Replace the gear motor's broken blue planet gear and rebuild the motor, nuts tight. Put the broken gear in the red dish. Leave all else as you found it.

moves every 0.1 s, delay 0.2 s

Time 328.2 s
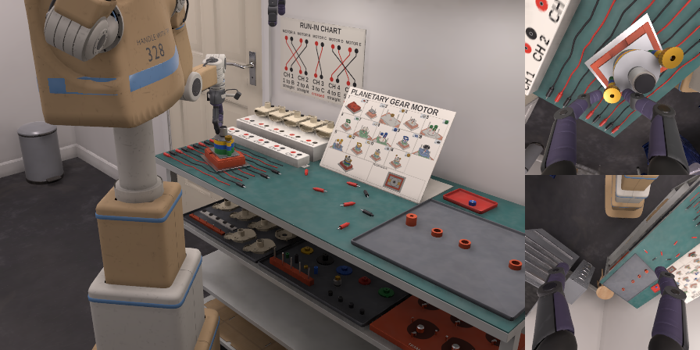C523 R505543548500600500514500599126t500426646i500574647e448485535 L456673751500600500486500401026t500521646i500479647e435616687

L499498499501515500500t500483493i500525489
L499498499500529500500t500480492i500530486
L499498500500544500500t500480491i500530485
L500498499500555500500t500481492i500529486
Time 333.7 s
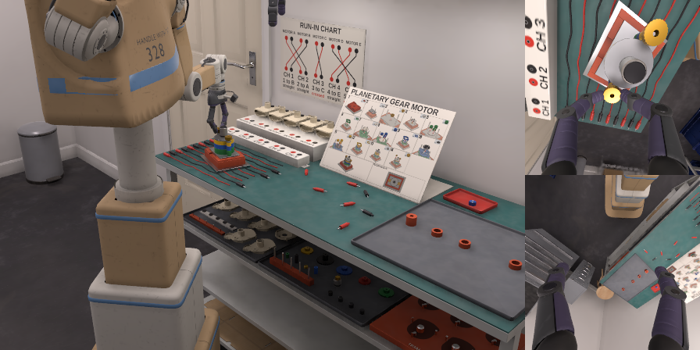C523 R505543548500600500514500599126t500426646i500574647e448485535 L455673752500600500440500420019t500518645i500482646e435616687

L499498499500562500500t500483493i500527488
L500498499500561500500t500484493i500526488
L500498499500561500500t500485494i500524490
L499498499500557500500t500486495i500522491
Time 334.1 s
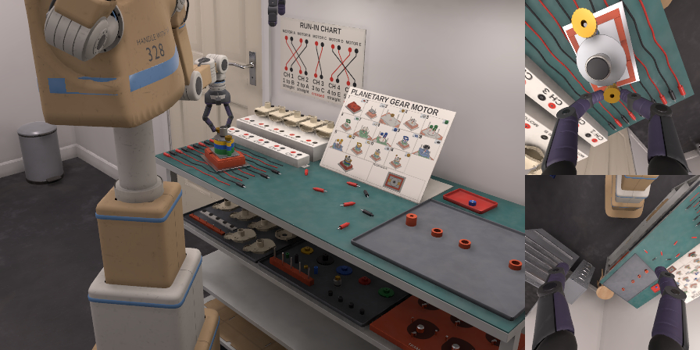C523 R505543548500600500514500599126t500426646i500574647e448484535 L456673752500600500400500496019t500518645i500482646e436616687

L499498499500537500500
L499498499500514500500t500487495i500521492
Li500519492
Lt500488495i500518493
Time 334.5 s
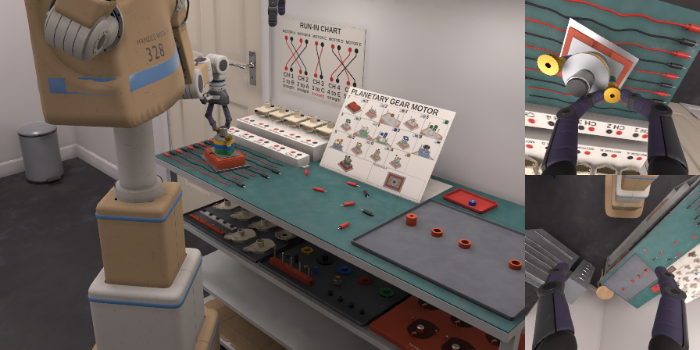C523 R505543548500600500514500599126t500426646i500574647e448485535 L456673752500600500418500557020t500518646i500482646e437615688

L498498499500500500500
Lt500489496i500517494
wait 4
Lt500490496i500516494
Lt500492497i500513495
L499499499t500497499i500505499
Lt500501500i500499500
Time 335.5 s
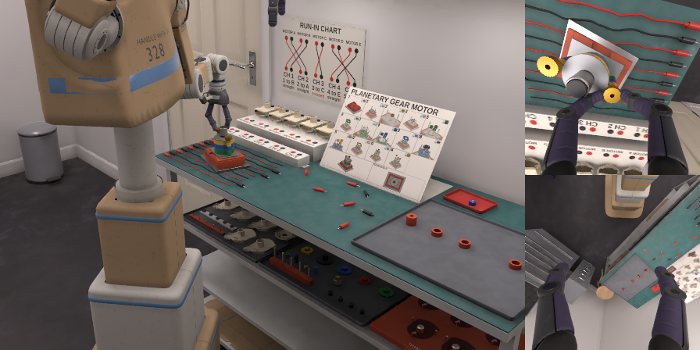C523 R505543548500600500514500599126t500426646i500574647e448484535 L456673752500600500419500559020t500518646i500482646e437615689

Lt500503500i500497500
Lt500503500i500497500
hold
L499498499500498500500
L499498499500486500500t500501500i500499500
L499498499500471499500t500501500i500499500
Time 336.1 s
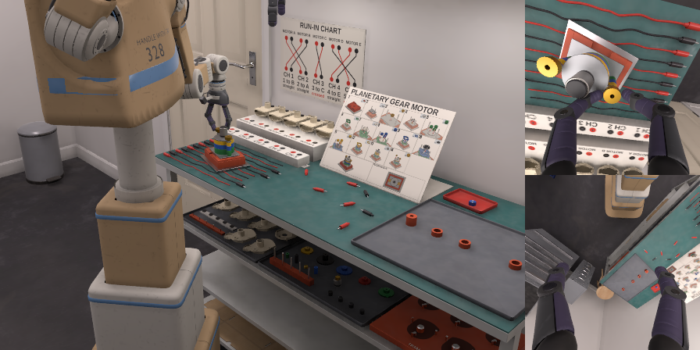C523 R505543548500600500514500599126t500426646i500574647e448485535 L456673752500600500419500559027t500522646i500478646e437615689

L499498499500456499500t500501500
L499498499500446500500
L498498499500440500500t500501500
L498498499500438500500
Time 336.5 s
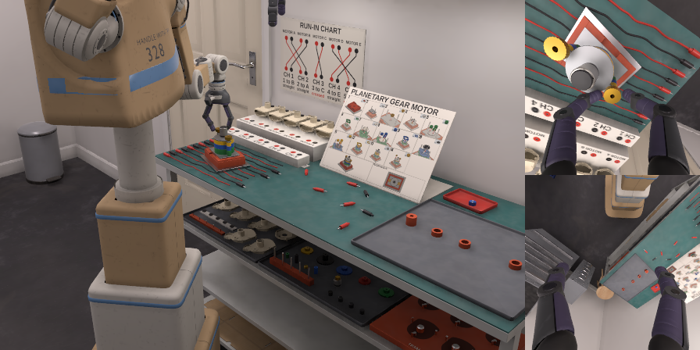C523 R505543548500600500514500599126t500426646i500574647e448485535 L456673752500600500403500524030t500523646i500477647e437615688

L498498499500438500500
L499499499500438500500
L499499499501438500500
L498498498501441500500
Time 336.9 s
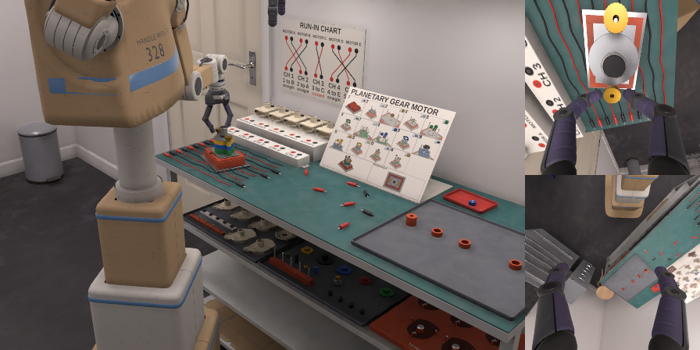C523 R505543548500600500514500599126t500426646i500574647e448485535 L455673752500600499419500441031t500524646i500477647e436616687

L498498498500461500500
L499498499500485500500
hold
L499498499500500500500
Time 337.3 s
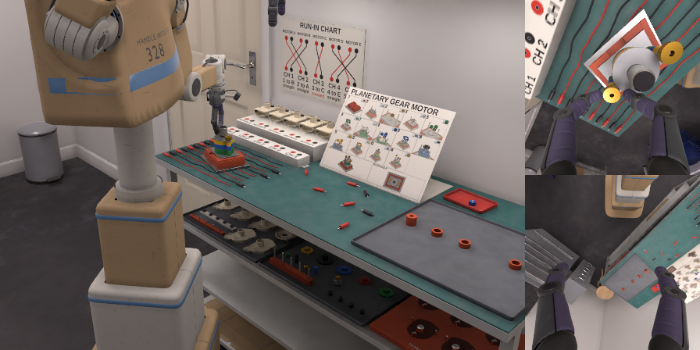C523 R505543548500600500514500599126t500426646i500574647e448485535 L455673751500600500484500401031t500524646i500477647e435616687

hold
hold
hold
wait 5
Lt500496500i500505500
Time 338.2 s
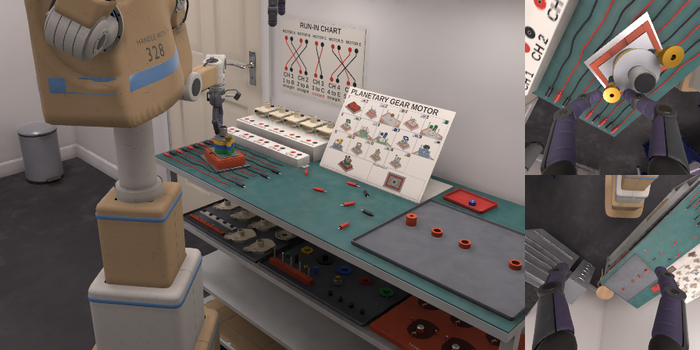C523 R505543548500600500514500599126t500426646i500574647e448485535 L455673751500600500486500401031t500524646i500477647e435615688

L499499500500501499500
L499499500500502499500t500496500
L499498499500504500500t500498499i500505498
L499498499501514500500t500490496i500516493
L499498499501528500500t500482492i500527487
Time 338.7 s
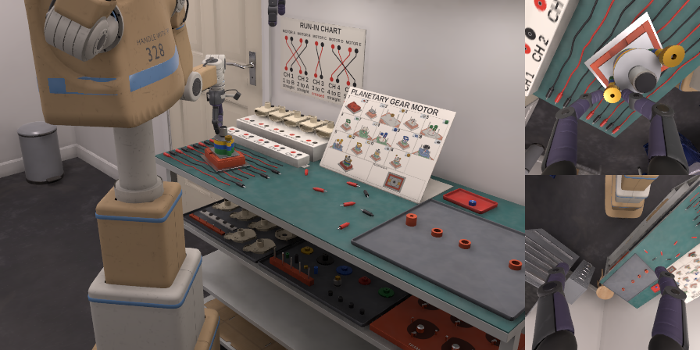C523 R505543548500600500514500599126t500426646i500574647e448485535 L455673751501600499485500401024t500521646i500480647e435615688

L500498499500544500500t500481492i500529486
L500498499500556500500t500480491i500531484
L500498499500561500500
L500498499500561500500i500530485
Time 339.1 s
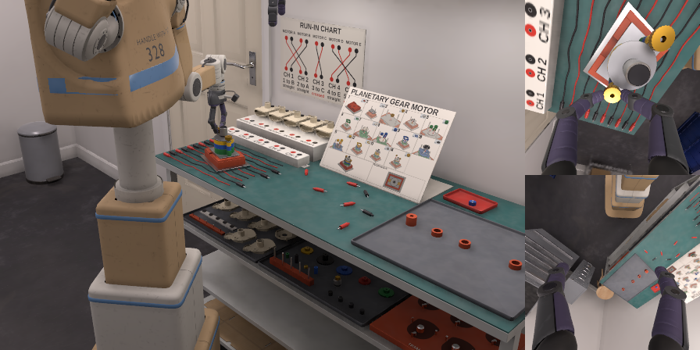C523 R505543548500600500514500599126t500426646i500574647e448485535 L455673752500600500450500413020t500518645i500482645e435616687

L499498499500561500500
L499498499500561500500
L499498499500561500500
L499498499500557500500
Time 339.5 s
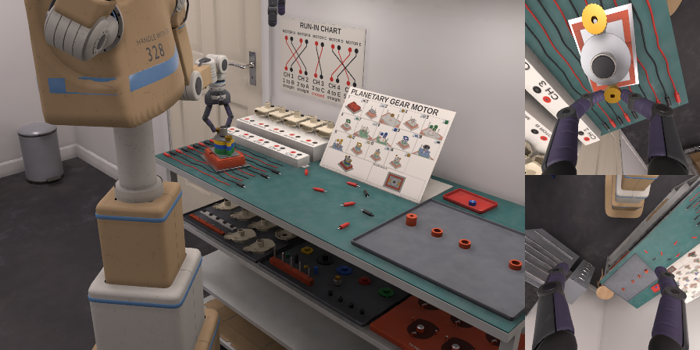C523 R505543548500600500514500599126t500426646i500574647e448485535 L456673752500600500401500485019t500518645i500483645e436615687

L499498499500536500500t500481492i500529486
hold
L498498499500502500500
hold
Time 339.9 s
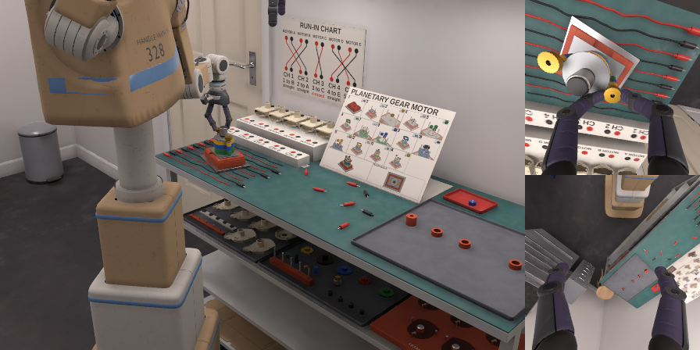C523 R505543548500600500514500599126t500426646i500574647e448484535 L456674752500600500417500556019t500518645i500483645e437615689

hold
hold
hold
hold
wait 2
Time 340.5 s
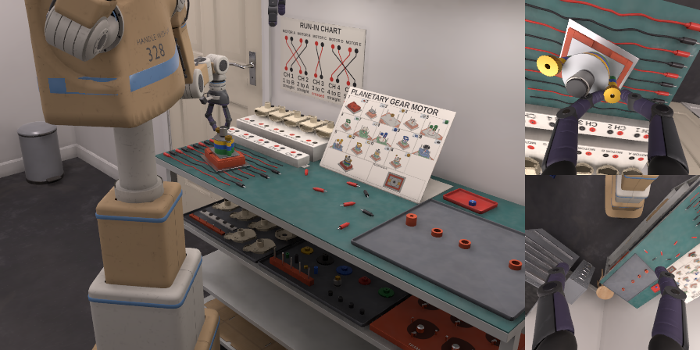C523 R505543548500600500514500599126t500426646i500574647e448484535 L456674752500600500418500558019t500518645i500482645e437615689

Lt500482492i500528486
L499498499t500488495i500519492
L499498499500499500500t500497499i500505499
L499498499500495500500t500501500i500499500
L499499499500482499500t500502500i500498500
L499499499500467499500t500502500
L499498499500452500500
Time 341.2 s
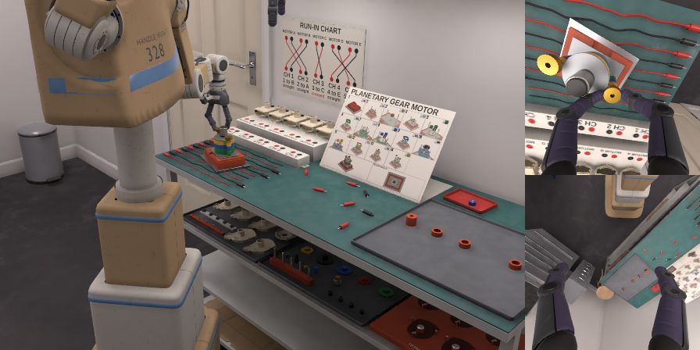C523 R505543548500600500514500599126t500426646i500574647e448484535 L456673752500600500417500555022t500520645i500481646e437615689

L498498499500443500500
L498498499500439500500
L498498499500437500500t500499500
L499498499500439500500
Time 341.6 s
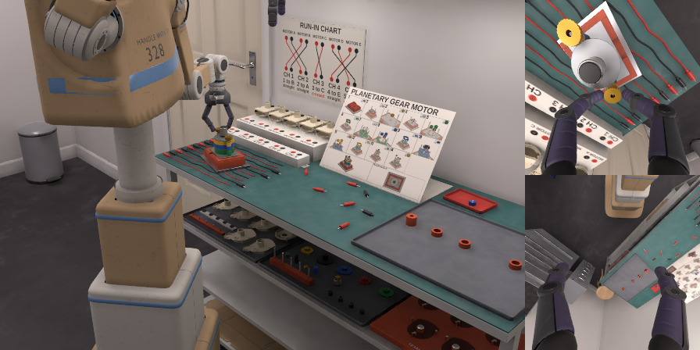C523 R505543548500600500514500599126t500426646i500574647e448485535 L456673752500600500400500497025t500522645i500480646e436615687

L498498499500440500500
L498498499500439500500
L499498499500447500500
L499498499500468500500
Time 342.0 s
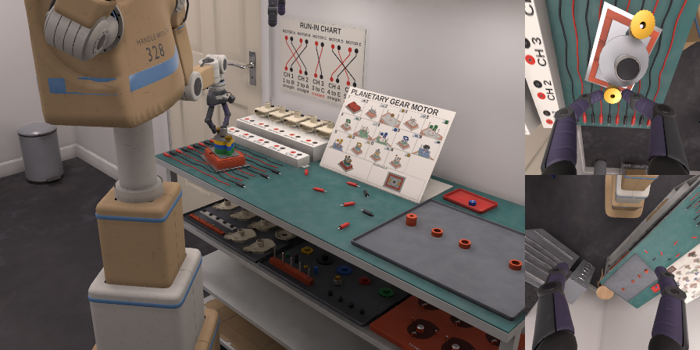C523 R505543548500600500514500599126t500426646i500574647e448485535 L455673752500600499441500419025t500521645i500480646e435616687

hold
hold
hold
L499499499
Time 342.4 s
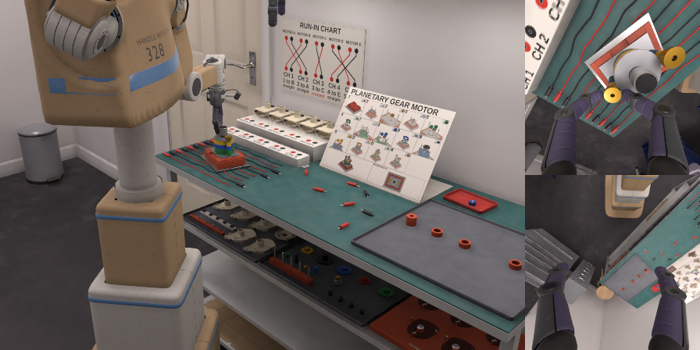C523 R505543548500600500514500599126t500426646i500574647e448485535 L455673752500600499488500401025t500521645i500480646e435615688

hold
Lt500499499
L499498499
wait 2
L499498499501500500500t500503501i500502501
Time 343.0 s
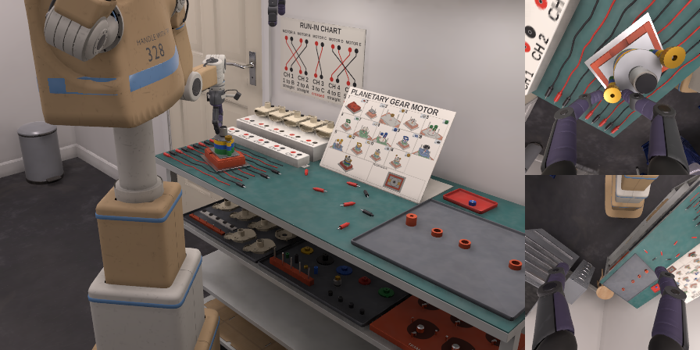C523 R505543548500600500514500599126t500426646i500574647e448485535 L455673751500600500487500401025t500521645i500480646e435615688

L499498499501501500500t500498500i500506498
Lt500487496i500521492
L499499499500504500500t500477491i500533483
L499498498500516500500t500477489i500535481
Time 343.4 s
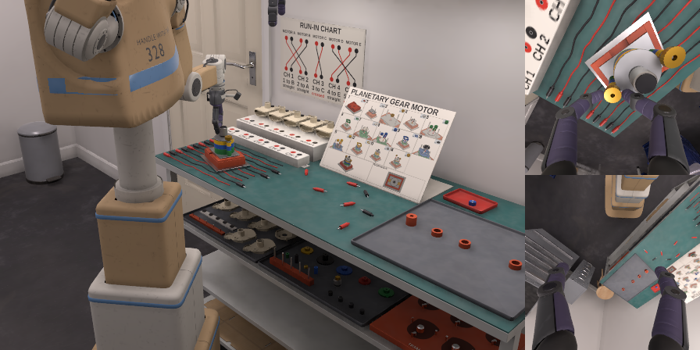C523 R505543548500600500514500599126t500426646i500574647e448485535 L455673752500600500486500401023t500521645i500481646e435616687

L500498498500530500500t500476489i500535481
L500498499500545500500
L500498499500556500500t500478490i500534482
L500498499500561500500
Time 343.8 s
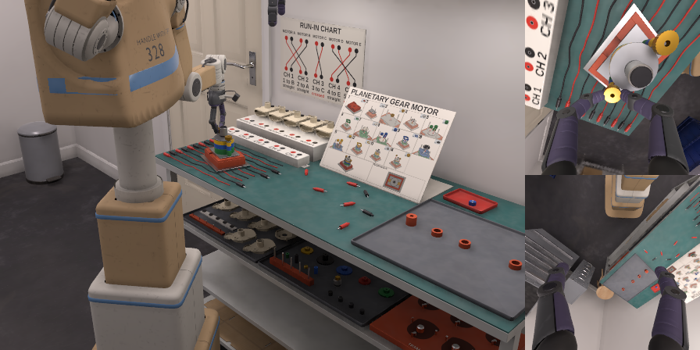C523 R505543548500600500514500599126t500426646i500574647e448485535 L455673752500600500458500409019t500518644i500483645e435616687

L500498498500563501500
L500498498500561501500
L500498498500562500500
L500498498500562500500
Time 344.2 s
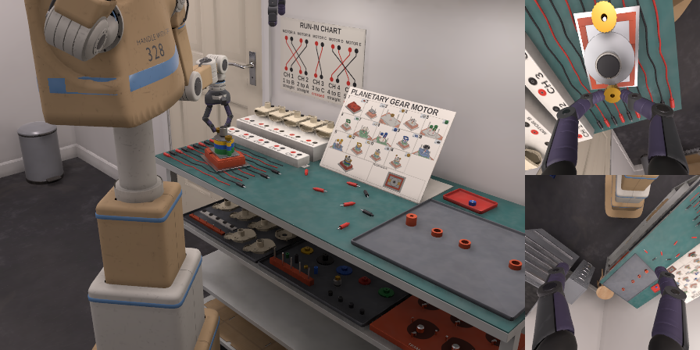C523 R505543548500600500514500599126t500426646i500574647e448485535 L456673752500600501404500474019t500518644i500483645e436616687

L499498498500557500500t500479491i500533483
L499498499500537500500
L499498499500514500500i500532484
Lt500479491i500531485
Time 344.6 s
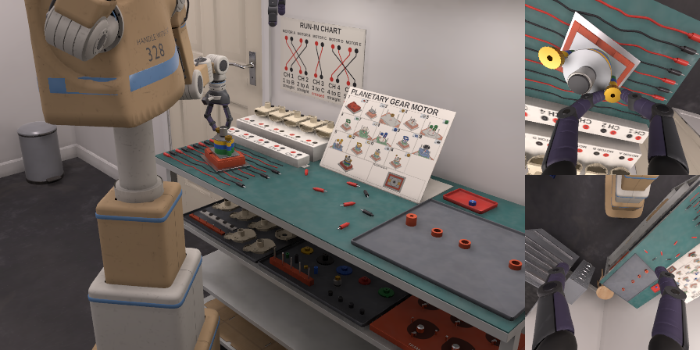C523 R505543548500600500514500599126t500426646i500574647e448485535 L456673752500600501416500554019t500519645i500483645e437615688

Li500530485
Lt500480491i500529485
Lt500481492i500528486
Li500528487
Li500527487
Lt500482492
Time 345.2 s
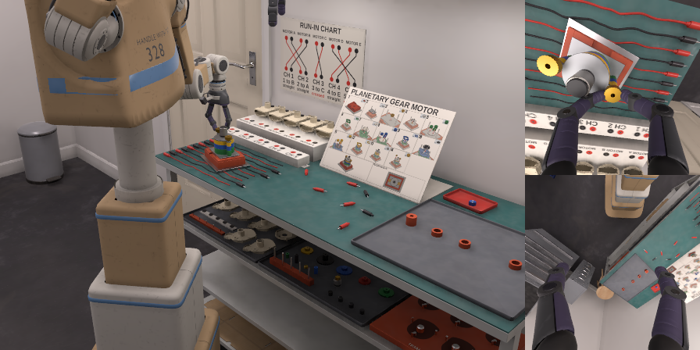C523 R505543548500600500514500599126t500426646i500574647e448485535 L456673752500600501419500558019t500519645i500483645e437615688

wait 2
Lt500484494i500523490
L499499499500498500500t500493498i500510497
L499499499500485500500t500501500i500499500
L499499499500470500500t500503500i500497500
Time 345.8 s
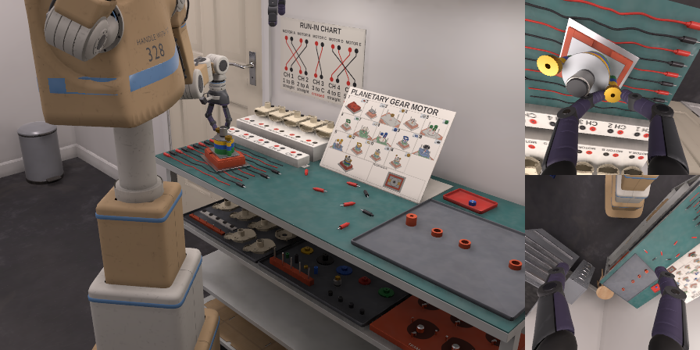C523 R505543548500600500514500599126t500426646i500574647e448485535 L456673752500600501418500558020t500519645i500483646e437615688

L499499499500454500500
L499498499500444499500
L498498498500439499500
L498498498500439499500
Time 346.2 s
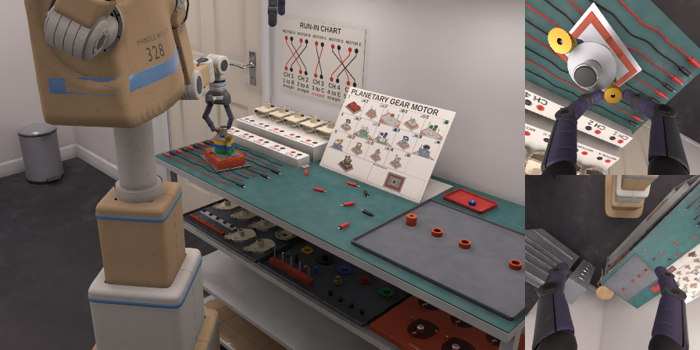C523 R505543548500600500514500599126t500426646i500574647e448485535 L456673752500600500401500512026t500522645i500480646e436615688

L498498499500438500500i500499500
L498498499500438500500t500499500i500499500
L498499499500438500500i500499500
L498499499501442499500i500499500
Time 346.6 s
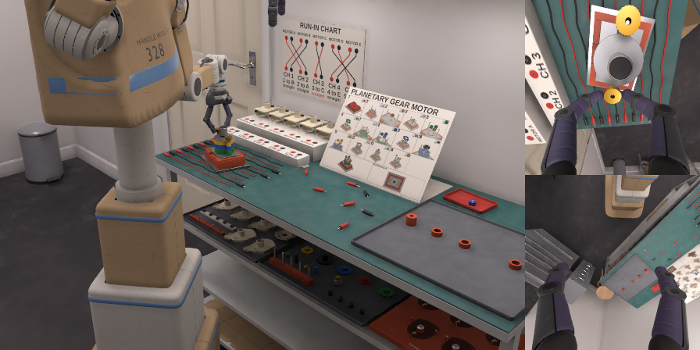C523 R505543548500600500514500599126t500426646i500574647e448485535 L456673751500600500428500431026t500522645i500479646e435616687

L499498499501462499500
L499498499500486500500t500501500i500499500
Lt500502501
Li500499501
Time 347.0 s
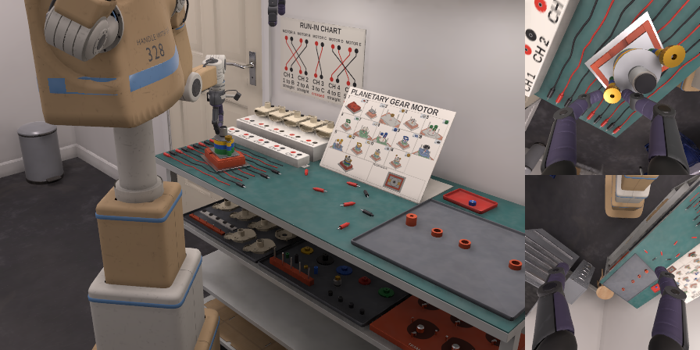C523 R505543548500600500514500599126t500426646i500574647e448485535 L455673751500600501486501401027t500521645i500478646e435616687

hold
Lt500501500i500499500
hold
hold
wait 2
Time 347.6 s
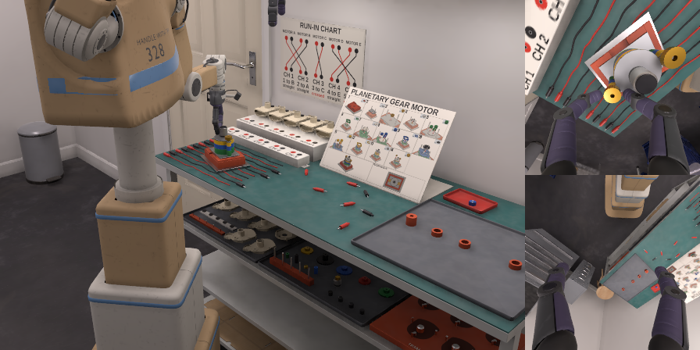C523 R505543548500600500514500599126t500426646i500574647e448485535 L455673751500600500487500401031t500524646i500477646e435616687

hold
L499498499500501500500t500495500i500504500
hold
L499498499500501500500t500496500i500504500
L499498499500504500500t500497499i500504499
L499499499500515500500t500488496i500517494
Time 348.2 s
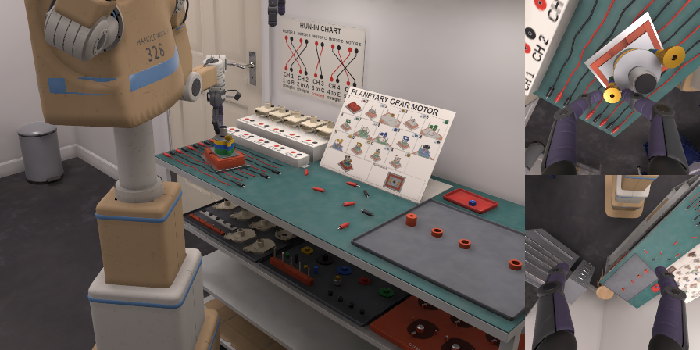C523 R505543548500600500514500599126t500426646i500574647e448485535 L455673751500600500486500401025t500521646i500479646e435616687

L499499499500529500500t500480491i500529486
L499498499500545500500t500479490i500530485
L499498500500555500500t500480492i500529487
L499498500500559500500t500482493i500527488
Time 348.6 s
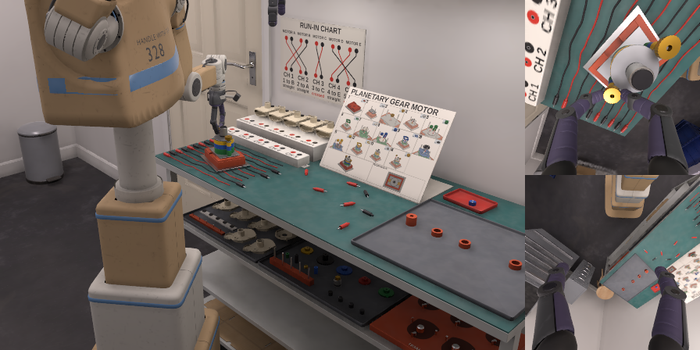C523 R505543548500600500514500599126t500426646i500574647e448485535 L455674751500600500465500406020t500518645i500482646e435616687

L500498499500561500500
L500498499500562500500t500483493i500525489
L500498499500561500500t500484494i500523491
L500498499500560500500t500485494i500521491
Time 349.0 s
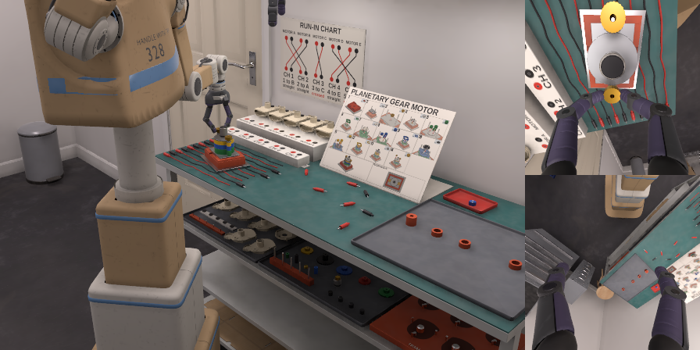C523 R505543548500600500514500599126t500426646i500574647e448485535 L455674752500600500412500453019t500518645i500482646e436616687

L500498499500557500500t500486494i500520492
L499498499500537500500t500487495i500518493
L499498499500514500500
Lt500488496i500517494
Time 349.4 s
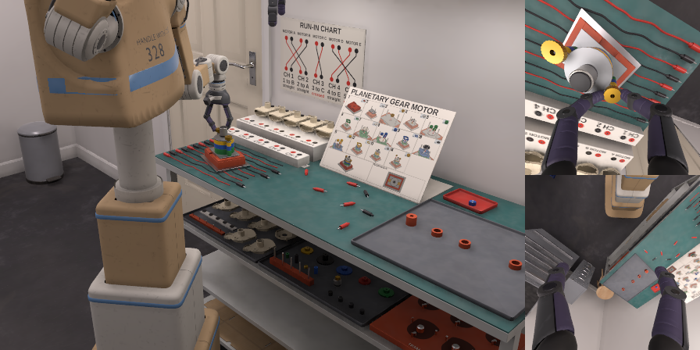C523 R505543548500600500514500599126t500426646i500574647e448485535 L456674752500600500412500548020t500518646i500482646e437615688

L499498499500500500500
Li500516494
Lt500489495i500515494
Lt500489496i500514495
Lt500490496i500513495
Lt500489496i500514495
Li500515495
Lt500488495i500516494
Lt500493498i500509497
Lt500499500i500501500
L499499499500493500500t500502500i500498500
L499499499500479500500t500504500i500497500
